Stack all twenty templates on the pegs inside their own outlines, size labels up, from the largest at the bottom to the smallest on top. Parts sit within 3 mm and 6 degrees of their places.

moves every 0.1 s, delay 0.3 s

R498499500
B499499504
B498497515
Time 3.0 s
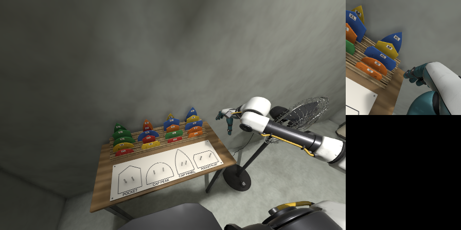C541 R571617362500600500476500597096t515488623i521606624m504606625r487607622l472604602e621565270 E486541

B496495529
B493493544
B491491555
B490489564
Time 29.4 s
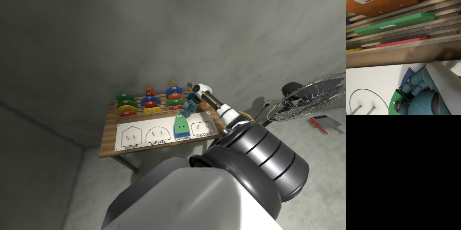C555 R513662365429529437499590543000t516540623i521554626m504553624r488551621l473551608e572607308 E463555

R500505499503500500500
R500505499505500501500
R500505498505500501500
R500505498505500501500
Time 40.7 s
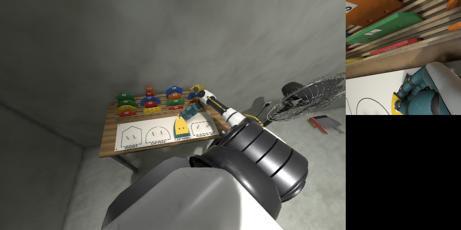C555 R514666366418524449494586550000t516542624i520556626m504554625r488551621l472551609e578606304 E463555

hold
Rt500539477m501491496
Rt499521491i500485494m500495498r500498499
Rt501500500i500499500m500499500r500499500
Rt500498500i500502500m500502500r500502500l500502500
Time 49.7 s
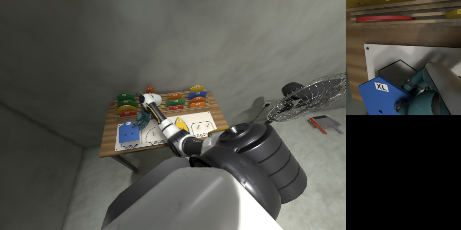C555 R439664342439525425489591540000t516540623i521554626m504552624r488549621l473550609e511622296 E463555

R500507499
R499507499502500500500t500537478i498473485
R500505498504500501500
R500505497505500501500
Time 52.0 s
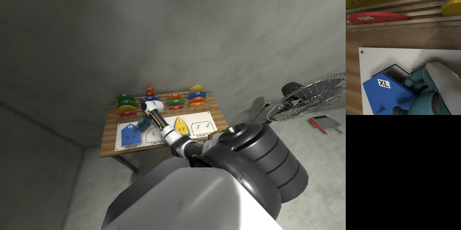C555 R439671342437531429486586550019t515530624i521566625m504562625r488558621l472562609e512624292 E463555

R511494530504502501500i500497500m500499500
R513488518508504503500i500497500r499508501
R514481507513506504500r500504501
R516475501517507505500r500497500
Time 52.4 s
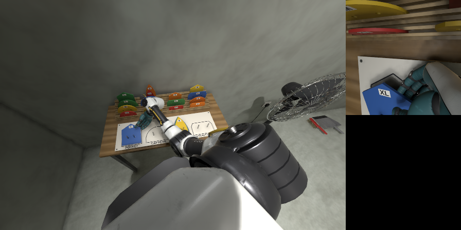C555 R441670351436532430486585551020t515530625i521566625m504565626r488565621l473566609e513621300 E463555

R516471501518508506500r500494500
R516470508518507506500
R516469517518507506500
R516469527518506505500r500498500
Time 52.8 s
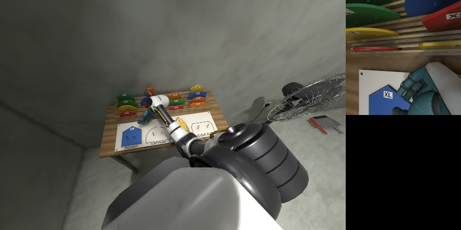C555 R446663355429541442487573567018t515530625i521563625m504563625r487569622l473566609e523627291 E463555

R517470534518505505500
R517470539518505505500
R518472542518506505500
R519475544519506506500
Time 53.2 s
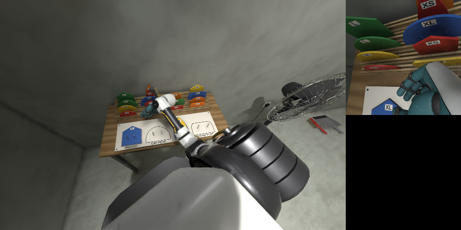C555 R453652364421547461490553584018t515530625i521563625m504563625r487564622l473566609e532628291 E463555

R519480544519505506500
R519485545518506506500
R518489546518506505500
R516494548518506505500
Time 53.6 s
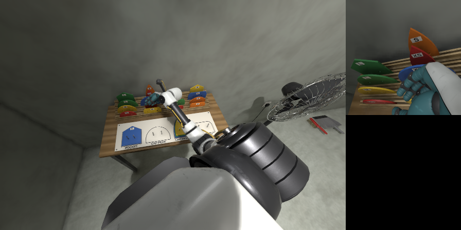C555 R460642382415549479493529596018t515530625i521563625m504563625r487563622l473566609e540625297 E463555

R513500548517506505500
R506505541515506505500
R498508529511504503500
R490510516506503502500
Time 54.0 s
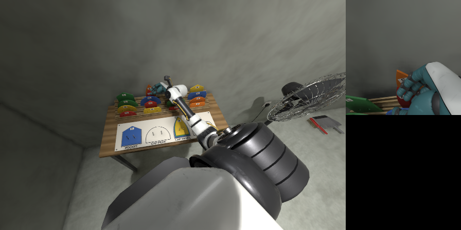C555 R467638402411546497499504600018t515530625i521563625m504563625r487563622l473566609e542620305 E463555

R485510504503501501500
R484508498
R486506496
R491503497
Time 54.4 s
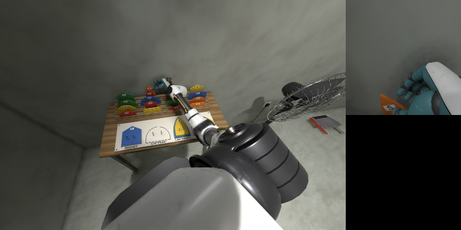C555 R466642413409541507504491600018t515530625i521563625m504563625r487563622l473566609e536618309 E463555

hold
hold
hold
Rt500506500i500496500m500495500r500494500l500495500
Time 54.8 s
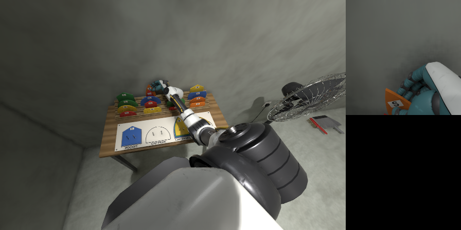C555 R461645413409541507503490599018t515530625i521563625m504563625r487563622l473566609e532618309 E463555

hold
R499498498t500506500i500496500m500494500r500494500l500495500
Rt500506500i500496500m500494500r500494500l500495500
Rt500505500i500496500m500494500r500494500l500495500
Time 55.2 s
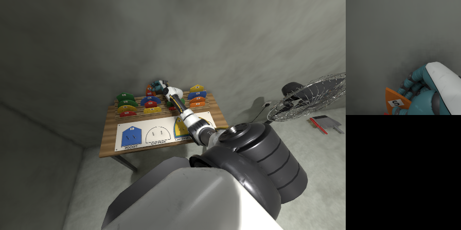C555 R461645413409541507503490599011t515534625i521561625m504560626r487559622l472562609e532618309 E463555

Rt500505499i500496500m500494499r500497500l500494500
R500493498504499500500t500501499i500495500m500499499r501500499l500495500
R500484498510496499500i500495500r501500499
R502471498513496499500i500495500
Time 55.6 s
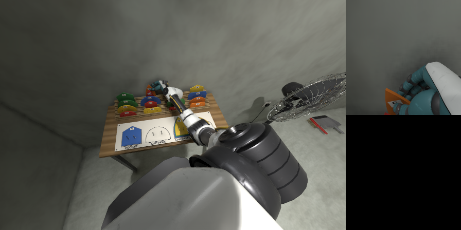C555 R461645413409541507503490599003t515537625i521556625m504554626r487555623l472556609e532618309 E463555

R506460497510499499500t502520494i499493497m501494498r500498499l500497500
R511454495506502500500t504535484i499485492m501490496r500496498
R516449494505505501500t506545474i498479488m501487494r501494498
R519449492504506501500t506541475i498477487m501487493
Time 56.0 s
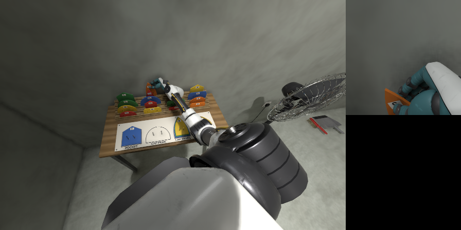C555 R462636412409541510500477597001t515537625i521553626m504554625r488555622l472553610e536618309 E463555

R522449491503506501500i497476487m500486492
R523455489498505501500t504540476
R525463486491503501500i497475487
R524475484485501500500
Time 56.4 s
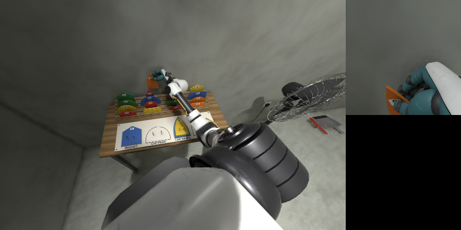C555 R470616411410540519507471596000t518541624i522555625m508553625r488552621l472550609e544620306 E463555

R521488484482499500500
R517500484480498500500
R516506484480497500500
R516512482480496499500
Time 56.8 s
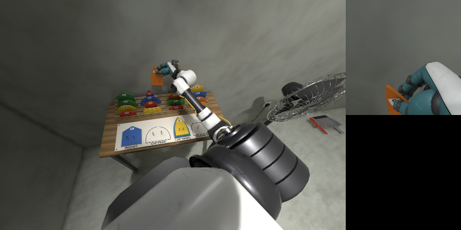C555 R479606405411543514510488599000t518541624i522555625m508553625r488551621l472550609e558615307 E463555

R516515481480496499500m497485492
R517518479480497498500
R519521477480497498500
R521525475480496498500m502488494
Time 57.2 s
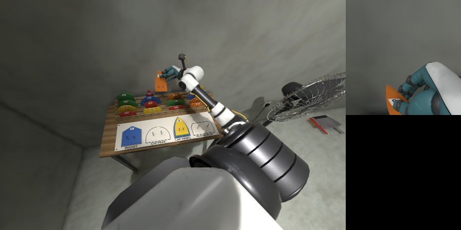C555 R485610399411545500506513599000t518541624i522555625m508553625r488551621l472550609e569609308 E463555

R522528473480496498500
R523530471480497498500
R524532470480497498500
R524533470480497497500
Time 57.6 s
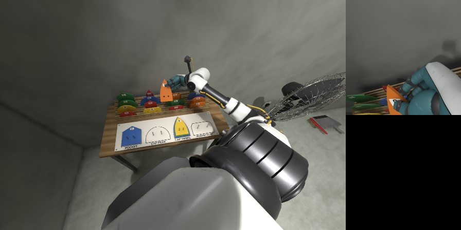C555 R494621387412544481502543590000t517541624i521555626m501552625r488550620l472550609e586595308 E463555

R523534471480497497500t502539476i498474486m504488493
R522535472480497497500
R521536473480497497500
R519535476480497497500m497486492
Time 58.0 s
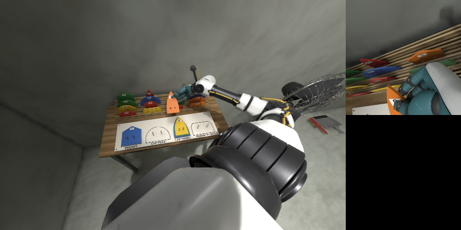C555 R504635375414539467501566575000t517541624i521555626m503552625r488550620l472550609e594584308 E463555

R517534479481497498500
R513531483484497498500
R509528487487498498500
R505524492491498498500
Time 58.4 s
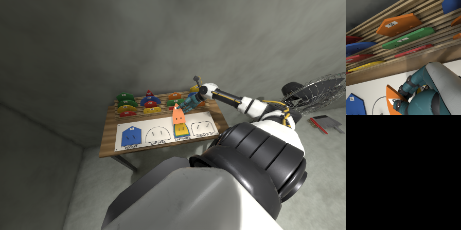C555 R512649365417531454501584554000t518541624i521555625m508553625r488550620l472550609e592589305 E463555

R502519495496499499500
R500512498t501539477m497485491
R500505499
hold
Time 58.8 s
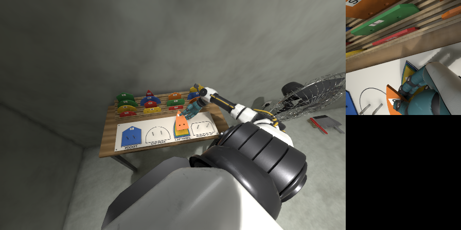C555 R515659361418525448501591542000t518541624i521555625m508553625r488550620l472550609e586599303 E463555

hold
Rm501486492
hold
R499499500
Rt502539477m503487493
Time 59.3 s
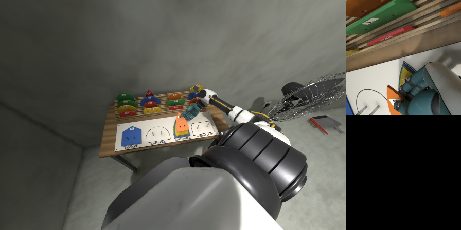C555 R515661361418525448501590543000t517541624i521555625m504552625r488550620l472550609e585600303 E463555

hold
hold
R499500500500501503500
R499502499500502506500
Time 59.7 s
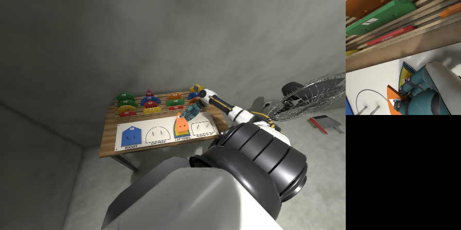C555 R515661361418526448501590543000t516541624i521555626m501552625r488550620l472550609e585600303 E463555

R499504499501503507500
R499504499501503507500t501538477r500499500
R499504499
R499505499
R499506500500500500500
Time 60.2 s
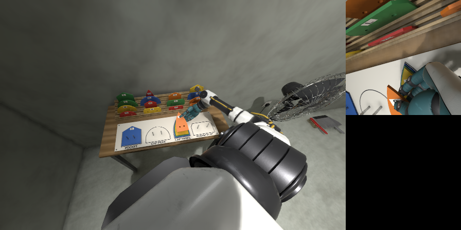C555 R515662361415520451496590543000t516541624i521555626m501552625r488550620l472550609e585601302 E463555

R499507500t501538478m504486492r500498499
R499505499503500501500
R500503498506500501500
R500502497507500501500
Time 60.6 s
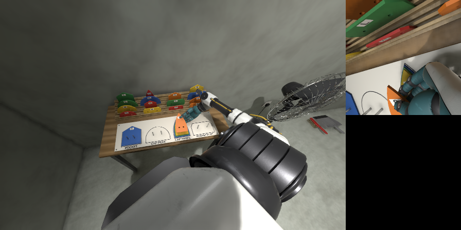C555 R515665362414517452494590544000t516541624i520555625m501552625r488551621l472550609e584603301 E463555

R500501498507500501500
hold
R499499499502500500500
Rt500538478r500499500
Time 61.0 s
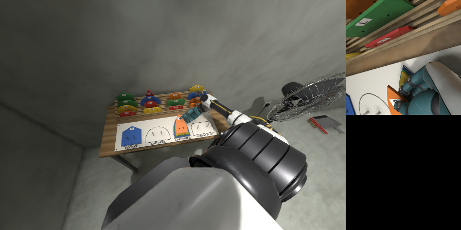C555 R515667361414519453492586550000t516541624i520555625m502552625r488550621l472550609e585603300 E463555

hold
hold
hold
Rt499538478i498473486m503485491r501498499
R498499499
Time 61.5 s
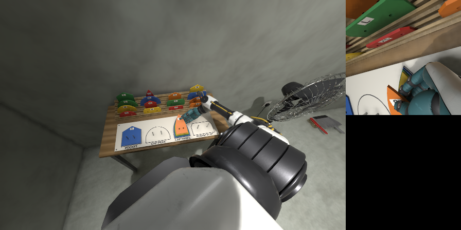C555 R515667361414520454492585552000t516541624i520555625m502552625r488550621l472550609e585603299 E463555

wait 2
Rt499530485i498480490m500489494r500499500
Rt498511496i499493497m499496498
Rt500499500i500501500m499501500r500501500l500501500
Rt499497500i500503500m500503500r500504500l500504500
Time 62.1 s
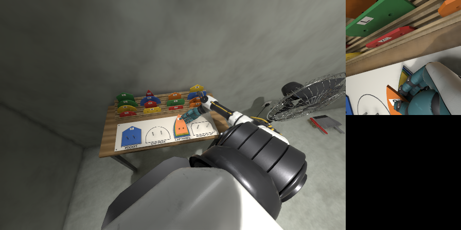C555 R515668361414520453492585552000t516541624i522555626m506552625r488550621l472550609e585603299 E463555

Rt500495500i500505500m501505500r500505500l499505500
Rt499491500i500508500m500511500r500512500l500515500
Rt499492500i500507500m499509500l500512500
Rt499495500i500503500m498505500r499508501l501507500
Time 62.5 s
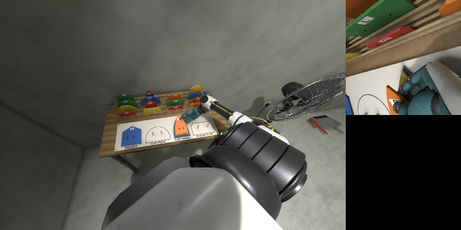C555 R515667361414520454492585552003t517538625i521558626m506554625r488552621l472552609e585603299 E463555

Rt499499500l501503500
Rr499505502
R501500501r499506501
R510499511r499506501
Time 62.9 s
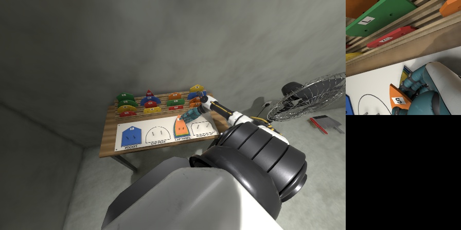C555 R515667361414520454492585553019t516530624i521565626m504563625r488560620l472564609e585603299 E463555

R517497521r499507501
R512493524502500499500r500504501
R498489519505499498500i500499500r500499500
R480482515510498497500r500497500
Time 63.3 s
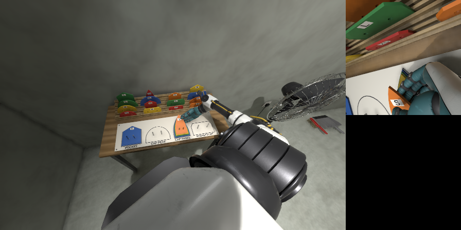C555 R518667365414521454492585553018t515530625i521564626m504563625r487566622l473566610e584603302 E463555

R466476513513497496500
R455472512515497495500
R450471511517497494500
R448471511518498494500
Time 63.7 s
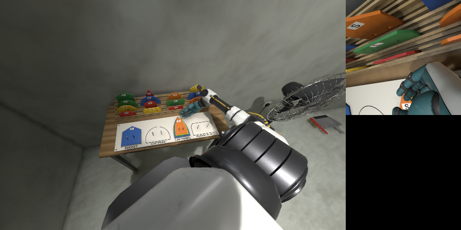C555 R513661372416529454493578562018t515530625i521563626m504563625r487564622l473566610e581603304 E463555

R447472510518498494500
R446474510518497494500
R446476510518497494500
R445478511518497494500
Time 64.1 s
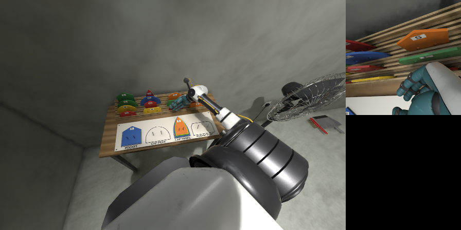C555 R493651377421546460497562579018t515530625i521563626m504563625r487564622l473566610e570612303 E463555

R445480511518497494500
R445483512519496493500
R445485513519496493500
R444488514519497494500
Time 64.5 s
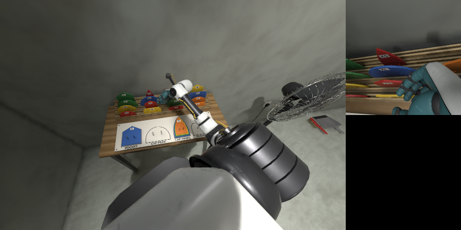C555 R472643382427561470497541591018t515530625i521563626m504563625r487564622l473566610e545621303 E463555

R444490515518497494500
R445494517518497494500
R447497519517497494500
R448502519516497494500
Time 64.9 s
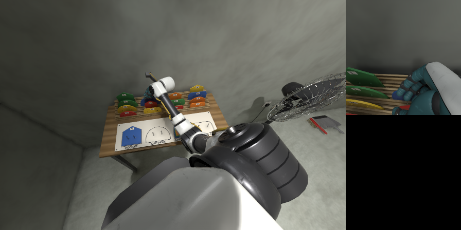C555 R450639389434573484494517598018t515530625i521563626m504563625r487564622l473566610e517621302 E463555

R452507518514497495500
R464515512510498497500
R477521505506500498500
R488523500
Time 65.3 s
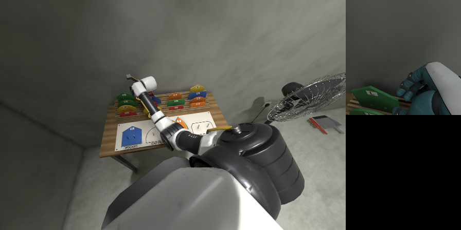C555 R429639397441580497490496599018t515530625i521563626m504563625r487564622l473566610e498612304 E463555

R493520499
R495516498
R496512498500500500500
R498507498
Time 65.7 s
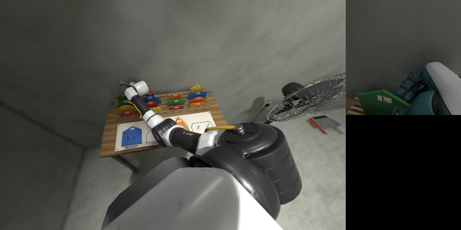C555 R422648399442582501489492599018t515530625i521563626m504563625r487564622l473566610e493608305 E463555

hold
hold
hold
hold
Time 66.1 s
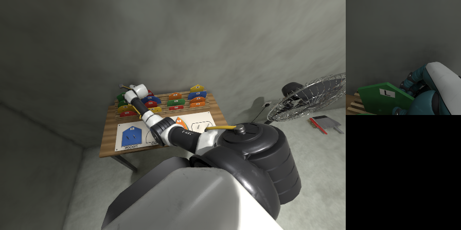C555 R421652399442582500489492599018t515530625i521563626m504563625r487564622l473566610e493608305 E463555

hold
R501498498
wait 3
Rt500505500i500494500m500495500r500494500l500494500
hold
Rt500505500i500493500m500495500r500494500l500494500
Rt500505500i500493499m500495500r500494500l500494500
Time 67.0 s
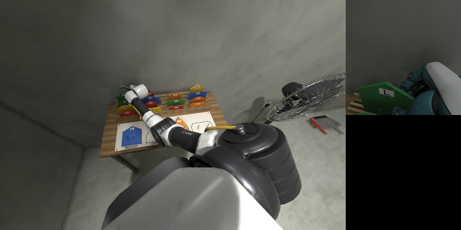C555 R421652399442582501489492599018t515530625i521563626m504563625r487564622l473566610e493608305 E463555

Rt500505500i500493500m500495500r500494500l500494500
Rt500505500m500495500r500494500l500494500
Rt500502499i500498499r501498499l500495499
Rt502518493i499490496m500497498r501496498l500496500
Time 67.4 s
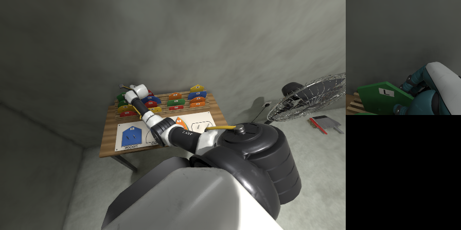C555 R421652399442582501489492599004t515536625i521555626m504556625r487556622l472557610e493608305 E463555

Rt504534483i498483491m501493495r501494497
Rt506545473i498479488m501491494
R500493499503497500500
R500484499507491500500t506542475i497476487m500489495r501493497l500498499
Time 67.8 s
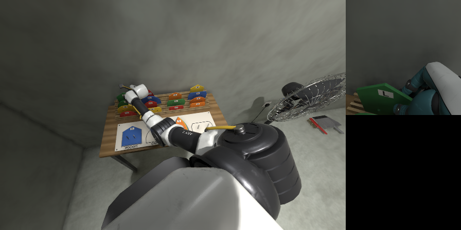C555 R421652399442582500489492599001t515536625i521551626m504553625r487553622l472551609e493608305 E463555

R500470501506490500500i498474487
R501458505500494499500t506540476i498473486
R501448509493499499500
R502444509487502498500i498471485r501497499
